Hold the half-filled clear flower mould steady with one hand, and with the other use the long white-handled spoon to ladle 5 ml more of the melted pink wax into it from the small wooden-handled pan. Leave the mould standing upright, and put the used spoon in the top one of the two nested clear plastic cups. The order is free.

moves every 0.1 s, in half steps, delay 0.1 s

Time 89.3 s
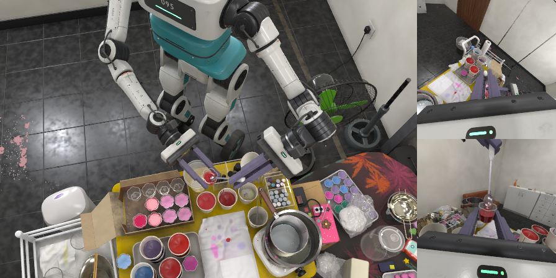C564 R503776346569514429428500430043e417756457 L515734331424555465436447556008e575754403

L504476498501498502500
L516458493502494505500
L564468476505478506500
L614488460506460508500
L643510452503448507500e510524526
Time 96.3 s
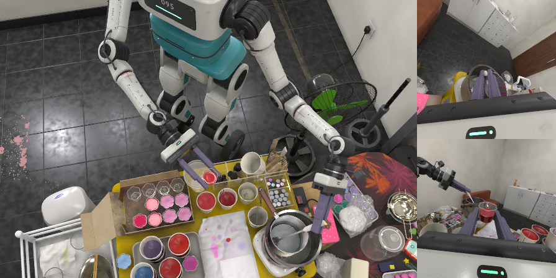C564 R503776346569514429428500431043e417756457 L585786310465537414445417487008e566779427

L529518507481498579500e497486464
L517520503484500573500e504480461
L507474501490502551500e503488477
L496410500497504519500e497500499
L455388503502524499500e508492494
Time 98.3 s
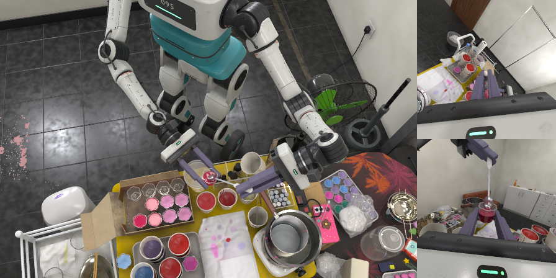C564 R503776346569514429428500430043e417756457 L517737329421552467439440552008e574756404

L487480510487500486500
L495492504
L498498501498502501500
L500500500
hold
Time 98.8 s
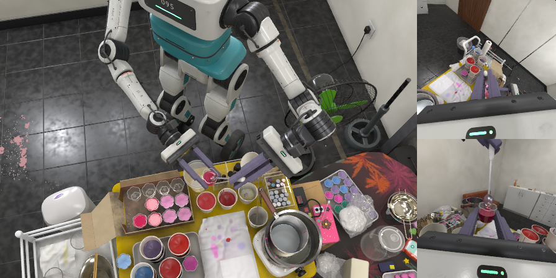C564 R503776346569514429428500430043e417756457 L515734331424555464436448556008e575754403

hold
L498490501
L499476503
R490500498 L495454504499500498500
R480500496 L490440511498498496500
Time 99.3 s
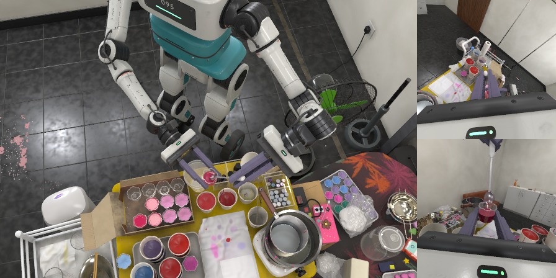C564 R503776346569514429428500430043e417756457 L515731331424555464436448556008e576750401

R471500493500502500500 L471452533502494490500e510460483
R464500492 L452480554505490482500e510466489
R449500488500502500500 L444514560508486479500e508476494
R434502484500504500500 L446544559508486479500e506490499
R424502482500504500500 L456572544506488484500
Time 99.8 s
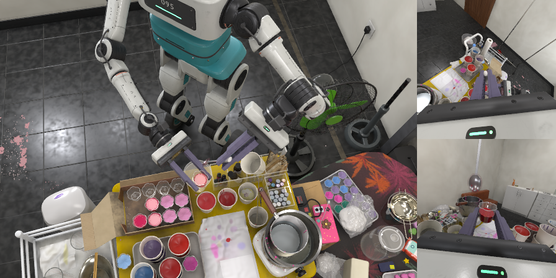C564 R492776343568514428427500432043e412757459 L504725343437567460424456547008e579742399

R421502481500504500500 L466590526503490488500
R426502481500504500500 L473598514502492490500
R431502483500504500500 L480600509501492493500
R443500486498504501500 L487600506500494496500
R456500489 L493602503501496497500
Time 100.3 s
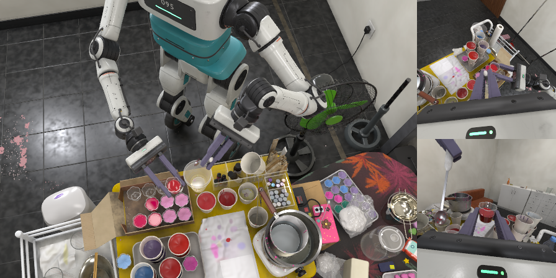C564 R470776338565514425424500435043e407757461 L496754349449574456415464538008e579754407

R468500492500502500500 L496602502502498499500
R478500495 L500600500503500501500
R490500498500502500500 L502594499503500501500
R497500499 L501586497503500501500
L501568497503500501500
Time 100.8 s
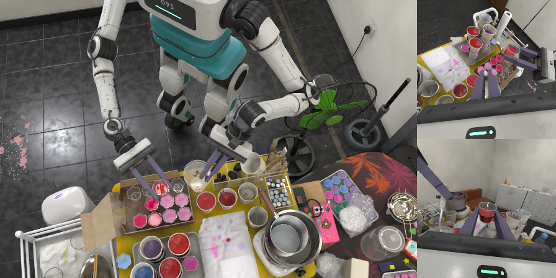C564 R465776337564514424423500436043e406757461 L495781348449574457415462537008e579767422

L502550499503500501500
L502538499503500503500
L502534499
L501528497503498501500
L502522499
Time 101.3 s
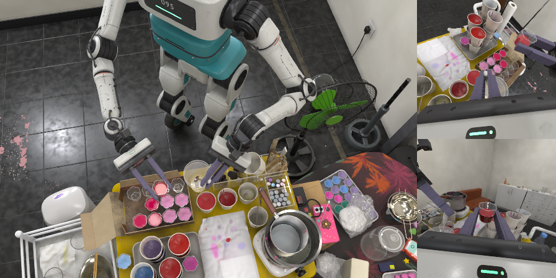C564 R465776337564514424423500436043e406757461 L496792348447575459416460536008e578770427

L502512499
hold
hold
hold
hold
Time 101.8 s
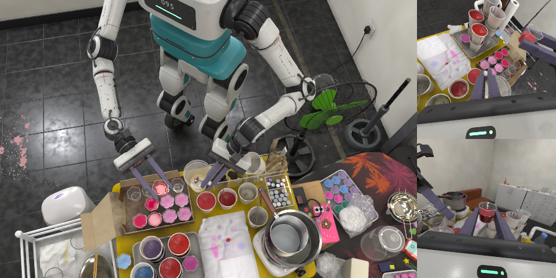C564 R465776337564514424423500436043e406757461 L496794348447575459416460535008e578770428

hold
hold
hold
hold
hold
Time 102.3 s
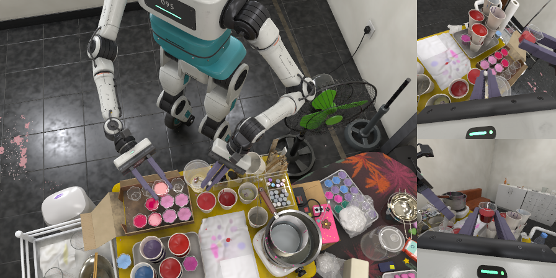C564 R465776337564514424423500436043e406757461 L496794348447575459415460535008e578770428

L500500500500502500506
hold
hold
hold
hold
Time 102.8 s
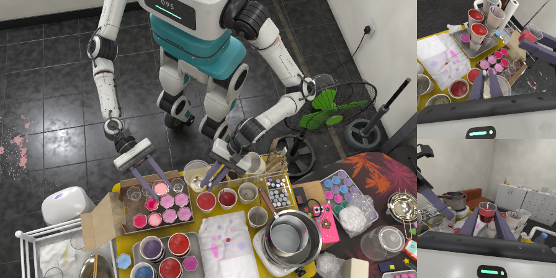C564 R465776337564514424423500436043e406757461 L496794348447575460416460536014e578770427

hold
L500500500500500500514
hold
L500500500500500500512
hold
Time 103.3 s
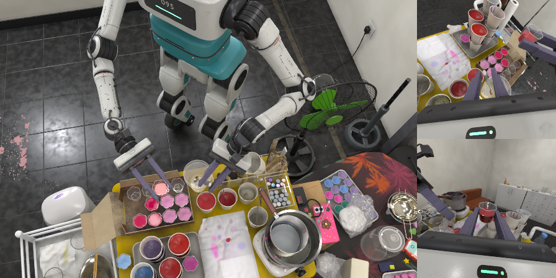C564 R465776337564514424423500436043e406757461 L496794348447575460416460536038e578770427

hold
hold
hold
L504490505
L513478510500500500503
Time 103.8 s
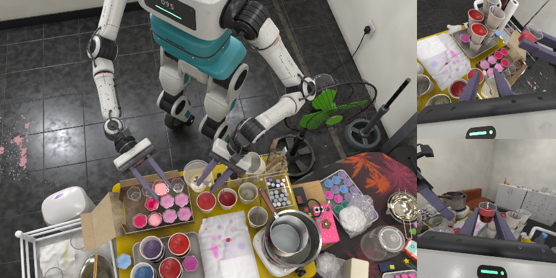C564 R465776337564514424423500436043e406757461 L496793348447575460416460536040e579770428

L525460517e512492508
L531442526500500500507
L521424528498504496500
L504414524496512491512
L471422509492520486500
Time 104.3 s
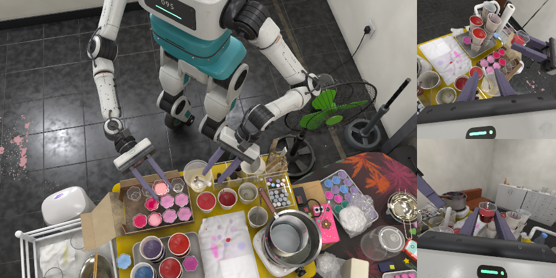C564 R465776337564514424423500436043e406757461 L502775355448575460416463540052e583764425

L443436495488524483505
L435452487487524482500
L439462486488522483504e478430416
L437470482487522486500e453464429
L429478475486526484504e425496435
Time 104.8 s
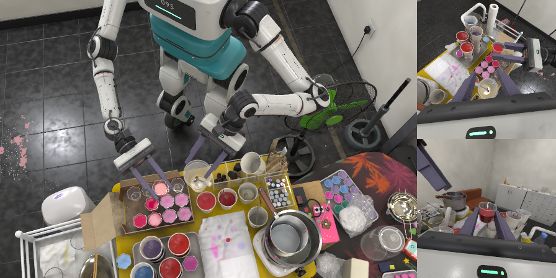C564 R465776337564514424423500436043e406757461 L487763352453579462421481559061e577747400

L424490473486526484500
L429498473486524484500
L444502477490520487500
L462502484492512493500
L481502491497506497500
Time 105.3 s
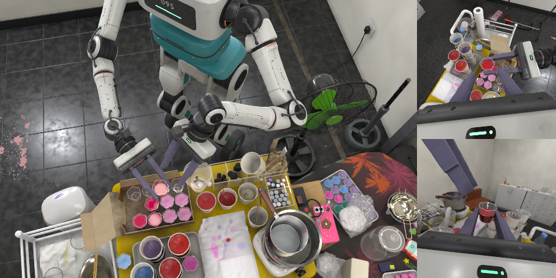C564 R465776337564514424423500436043e407757461 L469761345456582463434499575065e558747389

hold
L500500500498500501500
L500500500
hold
hold
